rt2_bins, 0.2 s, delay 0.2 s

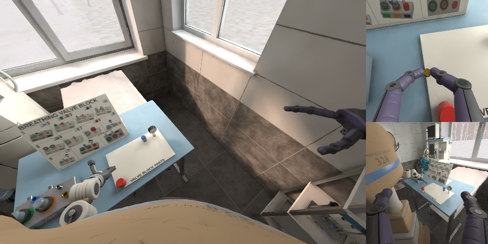R 301 -305 470, -1 98 -19, 99 -2 -12, 126, tips 0 -74 146, 0 74 147. L 261 416 71, 52 32 -79, 53 -85 0, 9, tips 0 13 146, 0 -12 146. Base. Camera 88 3 729, 62 4 -78, 7 -100 0

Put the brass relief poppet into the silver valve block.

0 128 128 128 128 128 128 0 128 128 128 128 128 128 103 159 137 129 128 154 255 128 128 128 128 128 128 128 128 128
